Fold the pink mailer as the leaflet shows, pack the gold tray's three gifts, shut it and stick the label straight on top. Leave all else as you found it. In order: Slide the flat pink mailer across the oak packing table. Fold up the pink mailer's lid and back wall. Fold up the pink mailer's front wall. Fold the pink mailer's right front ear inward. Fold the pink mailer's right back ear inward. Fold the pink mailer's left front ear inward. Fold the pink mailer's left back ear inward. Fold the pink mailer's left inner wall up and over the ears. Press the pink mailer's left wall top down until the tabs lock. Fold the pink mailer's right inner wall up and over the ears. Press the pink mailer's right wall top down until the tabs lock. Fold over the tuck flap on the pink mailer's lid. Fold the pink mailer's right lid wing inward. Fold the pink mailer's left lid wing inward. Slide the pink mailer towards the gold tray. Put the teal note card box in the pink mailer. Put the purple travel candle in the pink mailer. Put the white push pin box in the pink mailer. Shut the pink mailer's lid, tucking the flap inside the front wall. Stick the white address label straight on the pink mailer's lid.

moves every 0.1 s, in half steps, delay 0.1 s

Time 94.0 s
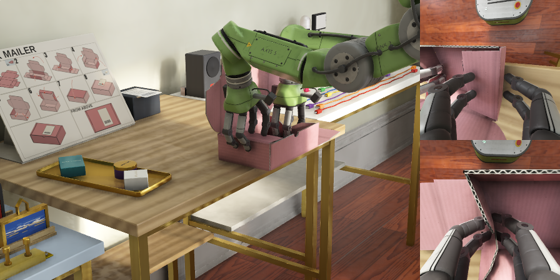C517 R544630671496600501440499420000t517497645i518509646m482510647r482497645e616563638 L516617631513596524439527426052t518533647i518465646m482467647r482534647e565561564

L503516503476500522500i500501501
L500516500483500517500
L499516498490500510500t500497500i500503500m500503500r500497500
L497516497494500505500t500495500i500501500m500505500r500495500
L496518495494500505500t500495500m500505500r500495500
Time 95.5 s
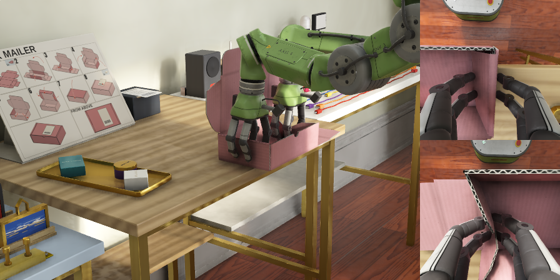C517 R544630671496600501440498420000t517497645i518509646m482510647r482497645e616563638 L514626629492600502437497422034t518516647i518466647m482470646r482517647e567563567

L499502498510500490500t500495500r500494500
L499502498511502491500t500495500m500500501r500494499
L500502500511502491500t500495498i500511498m500510498r500491496
L500500500509500492500t500483491i500530491m500530490r500474486
L500500500509500492500t500473483i500545480m500545479r500461473
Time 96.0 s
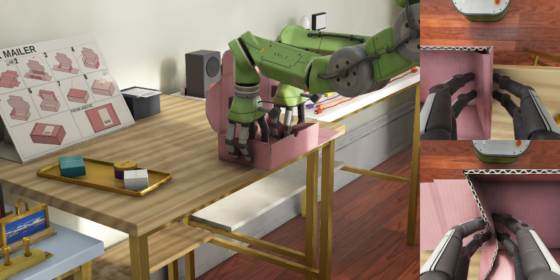C517 R544630671496600501440499420000t517497645i518509646m482510647r482497645e616563638 L514626629499599511437508423028t518510647i518466647m482468647r482511647e566564565

L501498502511500491500t500472481i500541479m500542477r500459469
L501498502511500491500i500538481m500540479
L501496502509500492500t500474483r500461471
L501494504506500495500t500476484r500463472
Lt500478486i500532484m500534482r500465474
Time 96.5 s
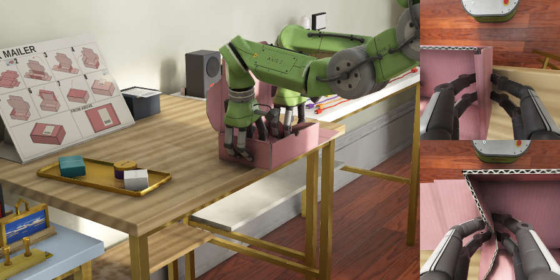C517 R544630671496600501440499420000t517497645i518509646m482509647r482497645e616563638 L514626628506598519438519424008t518504643i518480644m482481644r482504643e566564563

L502494506t500477486i500531484m500534482r500464474
L502492506
L502492506
L503492507
Lm500535480r500465473
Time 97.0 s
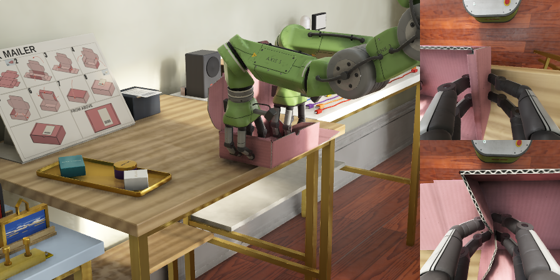C517 R544629671496600501440499420000t517497645i518509646m482509647r482497645e616563638 L514626628507598520438520424003t518501643i518482644m482483644r482502643e566564563

hold
hold
L501500502500500500500
hold
hold
hold
